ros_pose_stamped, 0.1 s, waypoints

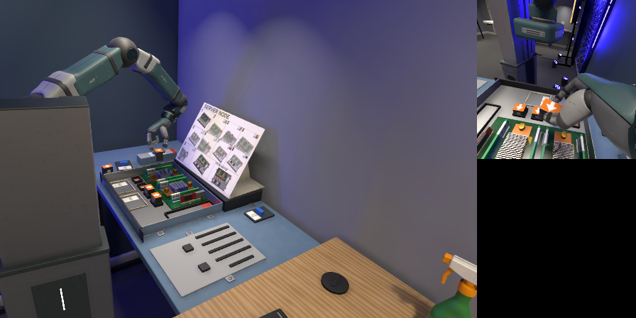R 250 -385 1022, -52 4 -85, 7 100 0, 12, tips 17 27 124, 16 64 125, 7 45 63. Base. Camera -958 -62 1548, 79 -46 -40, -47 -88 9
pose: {position: {x: 0.2495, y: -0.3855, z: 1.0223}, orientation: {x: -0.034, y: -0.962, z: -0.009, w: 0.272}}
gripper: {position: 0.0122}
thumb: {thumb_x: 0.0172, thumb_y: 0.0273, thumb_z: 0.1242}
index: {index_x: 0.0164, index_y: 0.0640, index_z: 0.1253}
middle: {middle_x: 0.0068, middle_y: 0.0450, middle_z: 0.0627}
base: {forward: 0.0000, left: 0.0000, turn_left: 0.000}

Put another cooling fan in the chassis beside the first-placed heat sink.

pose: {position: {x: 0.2495, y: -0.3860, z: 1.0224}, orientation: {x: -0.035, y: -0.962, z: -0.010, w: 0.272}}
gripper: {position: 0.0000}
thumb: {thumb_x: 0.0189, thumb_y: 0.0514, thumb_z: 0.1161}
index: {index_x: 0.0192, index_y: 0.0421, index_z: 0.1168}
base: {forward: -0.0195, left: -0.0007, turn_left: 0.081}
